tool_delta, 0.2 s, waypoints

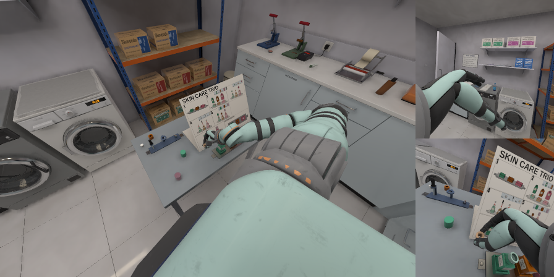R -8 543 397, -37 92 -10, -25 0 97, 6, tips 13 25 105, 13 51 105, 6 37 57. L -517 186 -223, -9 46 88, 91 40 -12, 81, tips 13 10 103, 18 -89 104, 3 -89 105. Base. Head -49 51. Camera 657, 0 78 63, 100 -1 0

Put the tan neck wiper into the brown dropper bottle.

R423518457495485512494t501506499i501494499m500500500 L500500500500500500500 B500500500 E500500
